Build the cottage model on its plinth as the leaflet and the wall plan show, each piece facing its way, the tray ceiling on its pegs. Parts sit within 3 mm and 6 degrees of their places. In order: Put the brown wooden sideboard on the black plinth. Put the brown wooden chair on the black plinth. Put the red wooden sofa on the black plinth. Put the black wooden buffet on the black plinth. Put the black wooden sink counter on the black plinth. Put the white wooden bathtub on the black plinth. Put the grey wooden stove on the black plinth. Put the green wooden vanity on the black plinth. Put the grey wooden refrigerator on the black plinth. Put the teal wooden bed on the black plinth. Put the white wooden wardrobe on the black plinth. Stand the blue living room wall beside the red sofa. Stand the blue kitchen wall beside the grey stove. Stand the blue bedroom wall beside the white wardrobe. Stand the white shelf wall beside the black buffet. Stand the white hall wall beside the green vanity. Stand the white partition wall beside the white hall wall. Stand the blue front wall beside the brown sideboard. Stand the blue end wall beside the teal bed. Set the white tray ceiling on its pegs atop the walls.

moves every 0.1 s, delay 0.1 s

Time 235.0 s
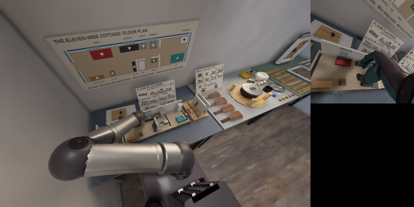C551 R465683352498600495496505600023t515528624i523566625m507565625r490540566l479539560e448573264

R456501491501460501500
R457501491501460501500
R457502491501460501500
R457502490501460501500
R457502490501460501500
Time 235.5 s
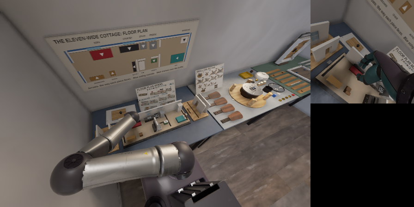C551 R447684348500600497444503582023t515528624i523566625m507565625r490540566l479539560e443586257

R458501490501460501500
R458501490501460501500
R458501490501460501500
R458502490501460501500e495512517
R457501490500460501500e495512519
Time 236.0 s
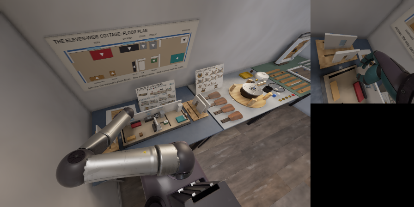C551 R429685345502600499409502541023t515528624i523566625m507565625r490540566l479539560e441591261

R458501490500461501500e495514519
R458502490500461501500e495514520
R460504491500462502500e495516521
R465509491500466502500
R472513493500471501500
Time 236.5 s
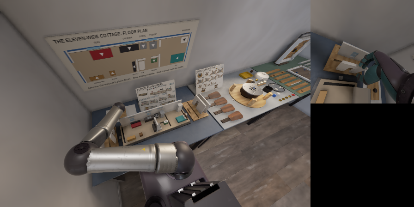C551 R411686341501600500401501484023t515528624i523566625m507565625r490540566l479539560e439597270

R481516495500479501500
R489516497500486501500
hold
R499506499
hold
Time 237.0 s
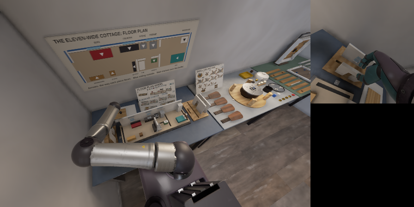C551 R406692340500600500406500465023t515528624i523566625m507565625r490540566l479539560e438601274

hold
hold
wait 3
R501506499
R501513499e498512501
R501521499
